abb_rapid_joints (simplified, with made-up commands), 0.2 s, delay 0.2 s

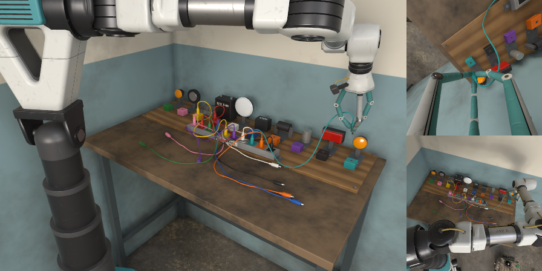R joints 81 107 -99 90 87 -57 -12, 305 -825 172, 22 -15 -96, 97 -3 23, 7, tips 0 -11 197, 8 5 198, -8 4 198. Torso joints 460. Base. Camera -655 -488 608, 88 13 -46, 14 -99 -1
MoveAbsJ [80.6,106.6,-98.6,90.4,86.6,-57.3,-11.6], v10, fine, tool0;
g_MoveTo 6.8;
Set_thumb [0.0,-11.0,197.4];
Set_index [7.7,4.8,197.6];
Set_middle [-8.1,4.5,198.2];
Set_torso [460.5];
Set_base [0.0,0.0,0.0];

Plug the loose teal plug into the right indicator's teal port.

MoveAbsJ [82.2,106.5,-104.1,88.1,87.4,-47.3,5.1], v150, fine, tool0;
g_MoveTo 26.2;
Set_thumb [0.0,10.6,188.5];
Set_index [-20.3,-11.2,182.6];
Set_middle [20.9,-12.5,182.2];
Set_base [-0.1,0.0,0.0];
